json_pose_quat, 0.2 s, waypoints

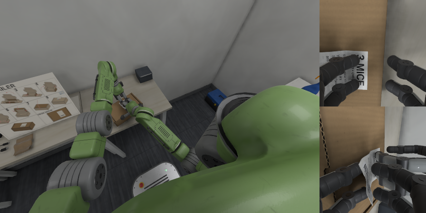R 564 -34 875, 82 22 -53, 51 14 85, 9, tips 18 -19 144, 18 6 142, -18 8 142, -18 -12 144. L 644 -13 859, -1 -1 -100, 97 26 -1, 35, tips 19 26 146, 18 -25 146, -18 -26 146, -18 26 146. Base. Camera 93 -33 1480, 50 -26 -83, -46 -89 0
{"right": {"position": [0.564, -0.034, 0.875], "rotation": [0.295, 0.532, 0.694, 0.385], "gripper": 0.009, "thumb": [0.018, -0.019, 0.144], "index": [0.018, 0.006, 0.142], "middle": [-0.018, 0.008, 0.142], "ring": [-0.018, -0.012, 0.144]}, "left": {"position": [0.644, -0.013, 0.859], "rotation": [0.000, -0.608, -0.794, 0.004], "gripper": 0.035, "thumb": [0.019, 0.026, 0.146], "index": [0.018, -0.025, 0.146], "middle": [-0.018, -0.026, 0.146], "ring": [-0.018, 0.026, 0.146]}, "base": [0.000, 0.000, 0.000]}

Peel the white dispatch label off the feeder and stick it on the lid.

{"right": {"position": [0.565, -0.035, 0.877], "gripper": 0.025, "thumb": [0.018, -0.025, 0.146], "index": [0.018, 0.016, 0.145], "middle": [-0.018, 0.017, 0.145], "ring": [-0.018, -0.020, 0.146]}, "left": {"position": [0.643, -0.013, 0.846], "rotation": [-0.001, -0.607, -0.795, 0.001], "gripper": 0.041, "index": [0.018, -0.032, 0.149], "middle": [-0.018, -0.028, 0.148]}}
